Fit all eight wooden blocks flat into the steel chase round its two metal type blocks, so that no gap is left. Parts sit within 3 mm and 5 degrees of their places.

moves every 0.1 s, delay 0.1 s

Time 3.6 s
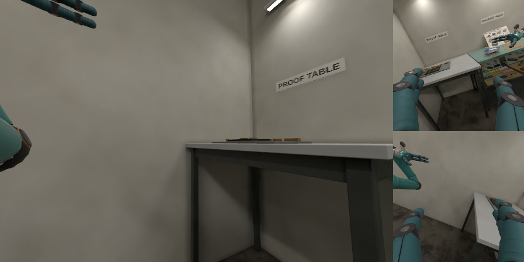C495 R578454272438507578573468561126t500425646i512574647m488574647e628511186 L452443304591507542537535414126t500575645i512426647m488426647e407501319 E519495

hold
R500498500 L500498500
R500494500e500495501 L500494499e496497496
R500488499e499489501 L500488499e494492493
R500482499e499484500 L499482499e494487493
R500478499501500500500e500479500 L499478499501500500500e495482493
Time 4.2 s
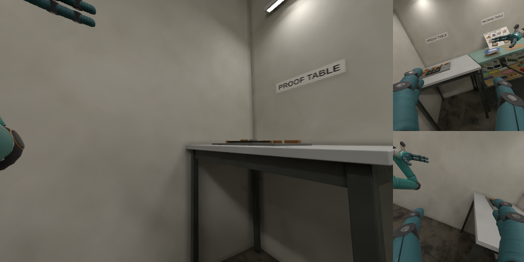C495 R578454272438507578573468561126t500425646i512574647m488574647e628512186 L452442304591507542537535414126t500575645i512426647m488426647e405503317 E519495

R499473499e502474501 L500473499e493478494
R499472500e503473502 L500472499e493477494
R500475500e501476501 L500476500e496479494
R500478499e499478499 L500478500e500482495
R500477499e499477499 L500477499e500480495
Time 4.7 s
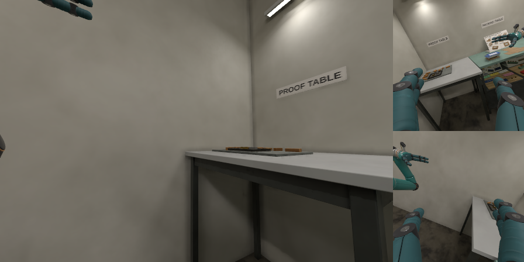C495 R577451270438506578573467561126t500425646i512574647m488574647e628511186 L452440302591507542537536414126t500575645i512426647m488426647e401503312 E519495

R500476499501500499500e499476499 L499476499501500499500e500480495
R500479499e498479498 L499479499e501482494
R500480499e498479498 L500480499e501483494
R500478499e498478498 L500478499e500481493
R500478499e498478497 L499478499e501481492
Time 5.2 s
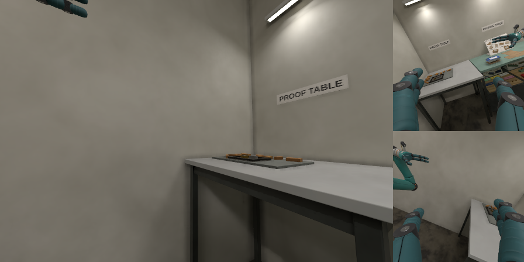C495 R576452268438506578572466560126t500425646i512574647m488574647e627511183 L451441300591506542537536414126t500575645i512426647m488426647e400505307 E519495

R499480499e497479496 L499480499e503483491
R499480500e496479495 L500480500e502484490
R500479500e496477495 L500479500e501484488
R501479500e496477495 L500480500e501485485
R501483501e495479494 L500483501e501488482
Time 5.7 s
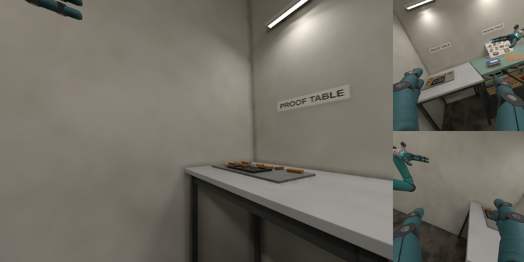C495 R575456266437506578572466560126t500425646i512574647m488574647e624514179 L450445298591506541537536414126t500575645i512426647m488426647e401511299 E519495

R501488502499501500500e494482493 L501487503e501493479
R501494503e494487494 L501493504499499501500e499498480
R501500504498500500500 L501500505498499501500e494502485
R501504503 L501503504e494504493
Le496501499
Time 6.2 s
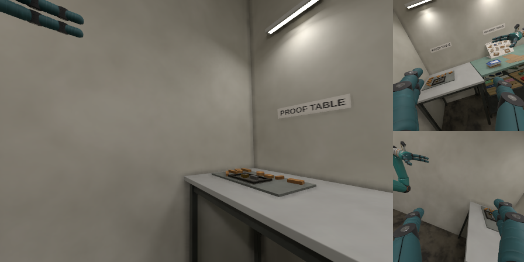C495 R576464267437507578572468561126t500425646i512574647m488574647e622518177 L451452299591508542537535414126t500575645i512426647m488426647e400520291 E519495

R500496499
hold
L500499499 E500523
hold
hold
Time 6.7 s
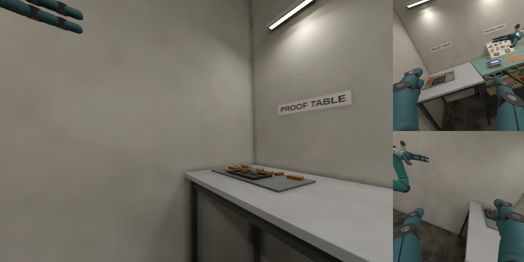C498 R576462267438507578572468561126t500425646i512574647m488574647e622517177 L451451299590507542537535414126t500575645i512426647m488426647e399519290 E519499

hold
hold
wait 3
L502499499500501501500
L505498499499501502500
L508498500499501503500
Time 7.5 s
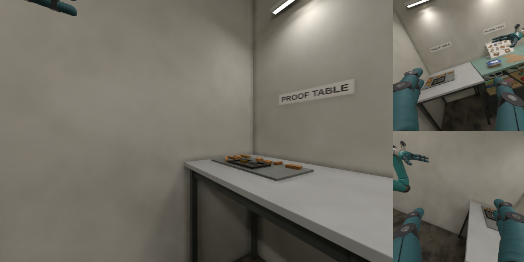C500 R576462267438507578572468561126t500425646i512574647m488574647e622516177 L451450299591508541536535414126t500575645i512426647m488426647e399517290 E519500

L511497500499502504500
L513497500499502505500
L515498500499502507500
L518499500498502508500
L519500500498501509500
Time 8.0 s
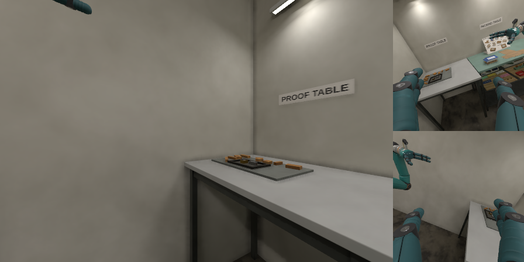C500 R576462267438507578572468561126t500425646i512574647m488574647e622516177 L458449299591519538529536412126t500575645i512426647m488426647e397509293 E519500

L520501500497500510500e491477504
L521503501496500510500e490474503
L520505503496499511500e491473503
L519508504496498512500e492472502
L518509505496497513500e491470500
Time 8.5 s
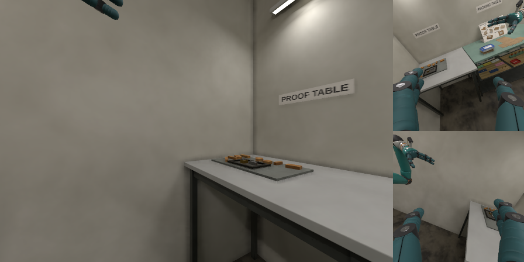C500 R576461267438507578572468561126t500425646i512574647m488574647e622516177 L468451300586537536523535409126t500575645i512426647m488426647e394498295 E519500

L515512508495495513500e491470498
L512514511494493513500e490469496
L508516513494491513500e489469494
L503518515494490512500e488469491
L498519517494488512500e487471489
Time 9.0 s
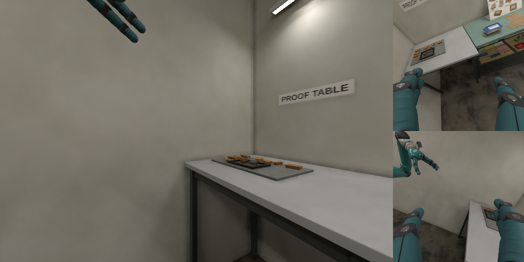C500 R576462266438507578572468561126t500425646i512574647m488574647e622516177 L475460305567563540525532409126t500575645i512426647m488426647e387478292 E519500

L492520519494486511500e488471487
L486519521494485510500e487472484
L480521522493483510500e487474483
L475518522494482509500e487475481
L470519522494481508500e486478479
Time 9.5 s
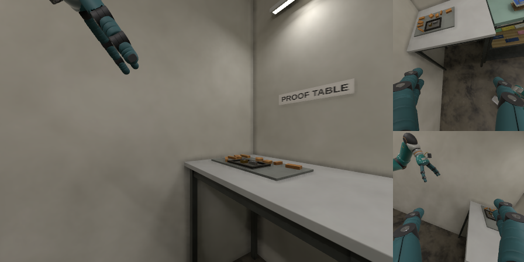C500 R576461266438507578572468561126t500425646i512574647m488574647e622516177 L469470316543578546542528414126t500575645i512426647m488426647e382465286 E519500

L464519521494480506500e486479476
L460518519494480505500e486483476
L458517516495480504500e487487477
L456516514495480503500e487489475
L454516511495480502500e488490475
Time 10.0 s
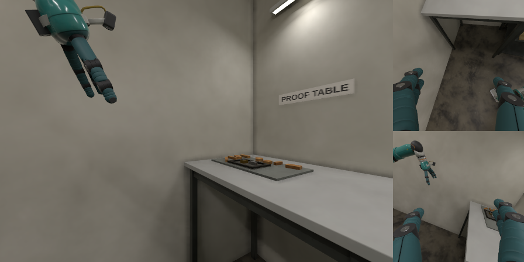C500 R576461266438507578572468561126t500425646i512574647m488574647e622516176 L449481326516587547568525431126t500575645i512426647m488426647e374456273 E519500

L454516508495480502500e489493477
L455515505496481501500
L457514502496483500500
L460515499496484500500
L463515497496485500500
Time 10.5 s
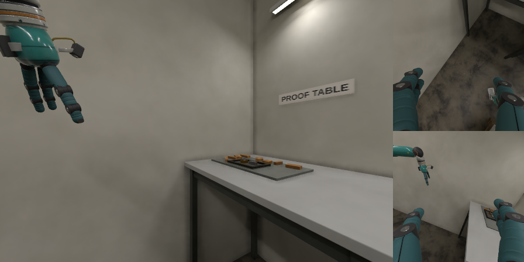C500 R576461266438507578572468561126t500425646i512574647m488574647e622516177 L424489330498591541588522457126t500575645i512426647m488426647e368452261 E519500

L466514497497486499500
L471512496497488499500e493503485
L475511495497490499500e494505489
L479509495498491499500
L482508495498493499500
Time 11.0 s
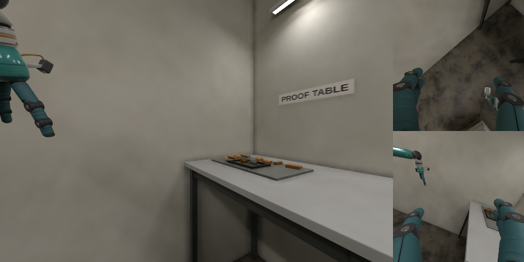C500 R576461266438507578572468561126t500425646i512574647m488574647e622516176 L405497328490594534596518480126t500575645i512426647m488426647e364453250 E519500

L488507497498495499500
L493504498499497500500
L497502499500498500500
hold
hold
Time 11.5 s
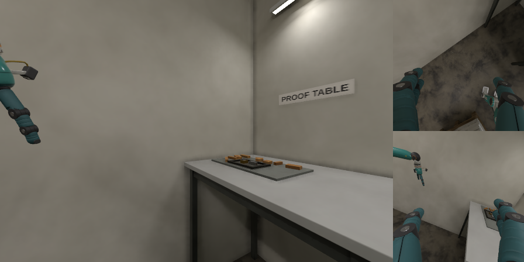C500 R576461266438507578572468561126t500425646i512574647m488574647e622516176 L401500327488594531598516487126t500575645i512426647m488426647e363453248 E519500

B500501499
B502502496
B505505492
B507508488
B509511485
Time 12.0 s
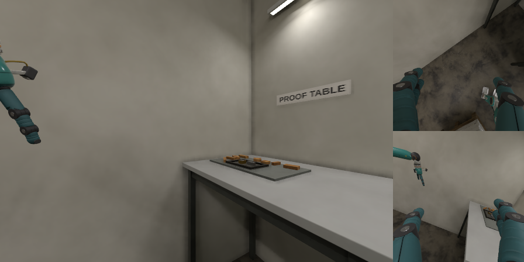C500 R576462266438507578572468561126t500425646i512574647m488574647e622516177 L401500327488594531598516487126t500575645i512426647m488426647e363453248 E519500

B512514481
B514516476
B516518472
B518521469
B520523466
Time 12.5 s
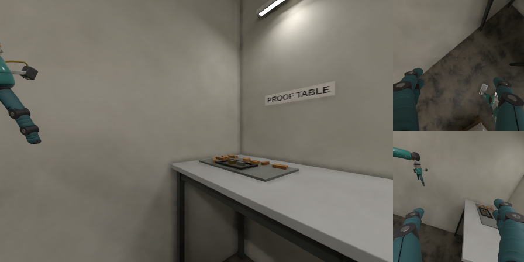C500 R576462266438507578572468561126t500425646i512574647m488574647e622516177 L401500327488594531598516487126t500575645i512426647m488426647e363453248 E519500

B522525463
B524527459
B526528456
B528530454
B529532452
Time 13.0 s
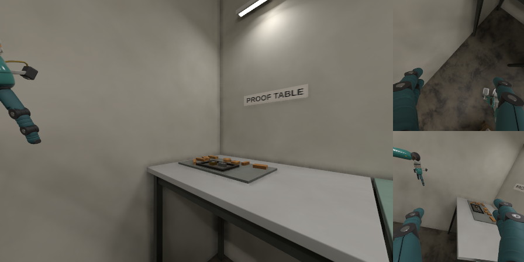C500 R576461266438507578572468561126t500425646i512574647m488574647e622516177 L401500327488594531598516487126t500575645i512426647m488426647e363453249 E519500

B530533450
B532534447
B533536446
B533537445
B534537443
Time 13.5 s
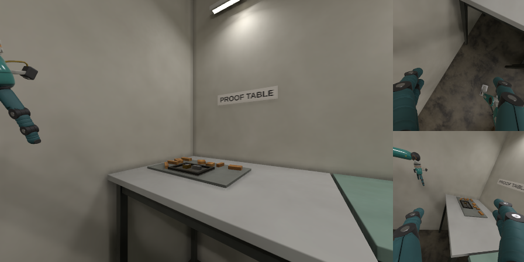C500 R576461266438507578572468561126t500425646i512574647m488574647e622516176 L401500327488594531598516487126t500575645i512426647m488426647e363453248 E519500

B535537442
B535537442
B535538442
B535538442
B535538442
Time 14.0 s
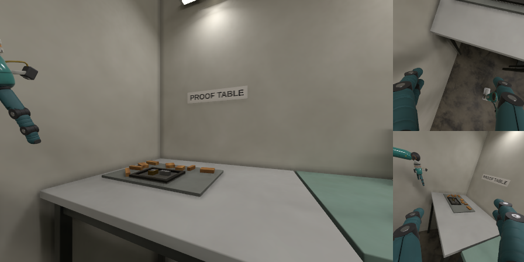C500 R576461266438507578572468561126t500425646i512574647m488574647e624516177 L401500327488594531598516487126t500575645i512426647m488426647e364453243 E519500

B535537443
B534537444
B533536445
B532535446
B531534448
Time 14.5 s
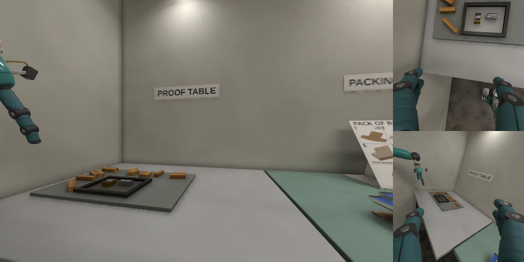C500 R576461266438507578572468561126t500425646i512574647m488574647e622516176 L401500327488594531598516487126t500575645i512426647m488426647e363453248 E519500

B529532451
B528531453
B527530455
B525528457
B523526461
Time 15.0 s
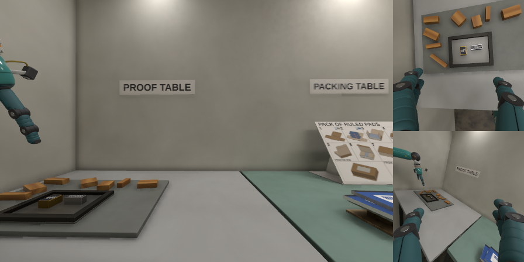C500 R576461266438507578572468561126t500425646i512574647m488574647e624516177 L401500327488594531598516487126t500575645i512426647m488426647e363453244 E519500

B522524464
B520522467
B517520470
B515517474
B513514478
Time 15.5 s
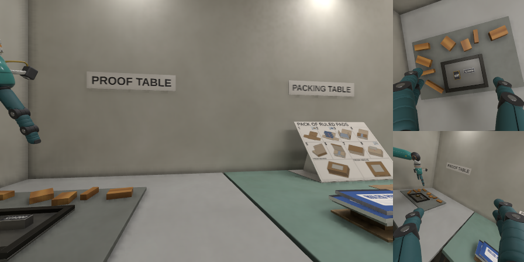C500 R576461266438507578572468561126t500425646i512574647m488574647e622516176 L401500327488594531598516487126t500575645i512426647m488426647e363453248 E519500

B510512482
B508510486
B506507490
B504504494
hold
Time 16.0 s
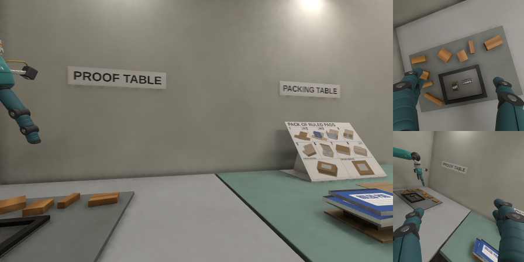C500 R576461266438507578572468561126t500425646i512574647m488574647e623516176 L401500327488594531598516487126t500575645i512426647m488426647e363453248 E519500

hold
hold
hold
hold
hold
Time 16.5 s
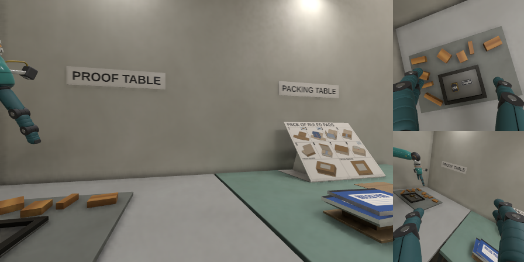C500 R576461266438507578572468561126t500425646i512574647m488574647e622516177 L401500327488594531598516487126t500575645i512426647m488426647e363453248 E519500

hold
hold
E510506
E535518
E565533
E587544
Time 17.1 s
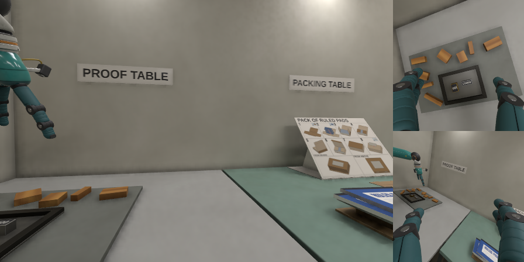C502 R579461260444507582577468555126t500425646i512574647m488574647e618515167 L409499334491594532596516479126t500575645i512426647m488426647e365452259 E524502

E589545
E569535
hold
hold
hold
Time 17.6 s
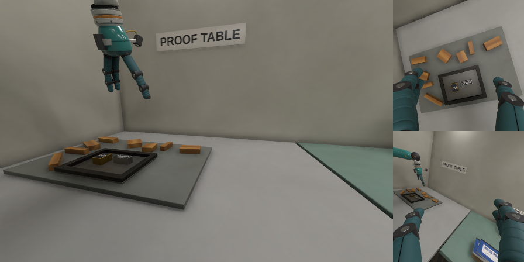C513 R585456229478507597592468523126t500425646i512574647m488574647e587511127 L454495359503594533582516445126t500575645i512426647m488426647e386448306 E546513

hold
hold
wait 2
L501504501500493497500t500492500i500509500m500509500
L502508503499486495500t500488500i500512500m500512500
L502509504499483494500t500489500i500511500m500511500
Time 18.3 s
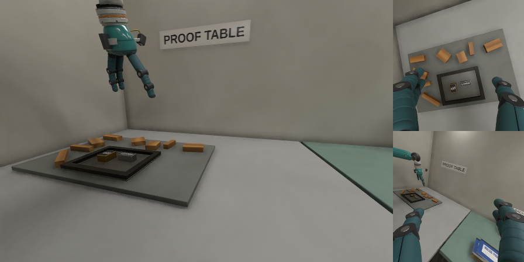C513 R585456228479507597592468523126t500425646i512574647m488574647e587511127 L455496360504594533588513453117t500568646i512434647m488434647e386448307 E546513

L502509504500483494500t500491500i500511500m500511500
L502508503500483494500t500493500i500511500m500511500
L502507502499483494500t500494500i500511500m500511500
L502507502499483493500t500494500i500511500m500511500
L502507502499483494500t500494500i500511500m500511500
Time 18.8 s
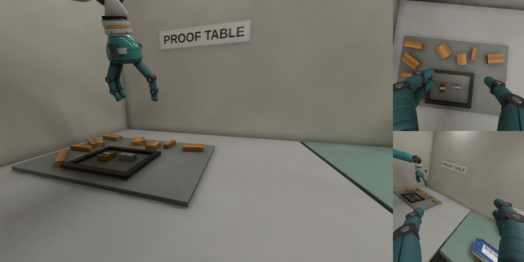C513 R585456228479507597592468523126t500425646i512574647m488574647e587511127 L456501362504594533599501484089t500556646i512450647m488450647e387448308 E546513

L501507502499483494500t500493500i500511500m500511500
L502507503500483494500t500492500i500504500m500504500
L501507503500483494500t500491500i500504500m500504500
L501506502499484494500t500491500
L502506502499484493500t500501500i500503500m500503500
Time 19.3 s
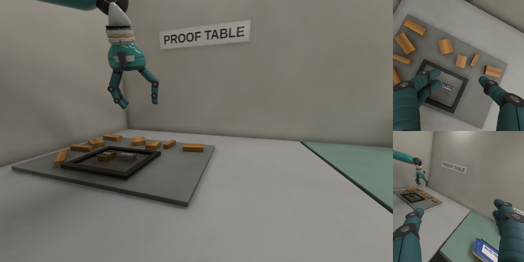C513 R585456228479507597592468523126t500425646i512574647m488574647e587511127 L457504363504594533599491513070t500546646i512459647m488459647e388448308 E546513

L502506502499483493500t500493499i500509499m500509499
L501506502499483494500t500499500i500501500m500501500
L501506503499483494500t500490499i500506499m500506499
L502506503500483494500t500499500i500496500m500496500
L502506502500484494500
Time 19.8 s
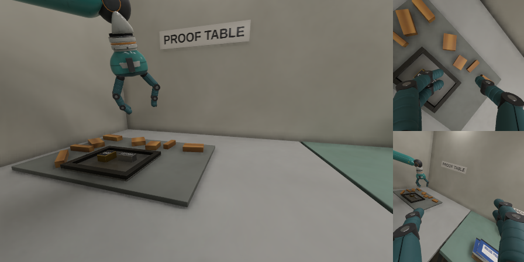C513 R585456228479507597592468523126t500425646i512574647m488574647e587511127 L458508365504594533586479547056t500538645i512465646m488465646e389448310 E546513

L502506501499484494500
L502506502499483494500
L502506503499483494500
L501507502499483494500
L501507502499483494500
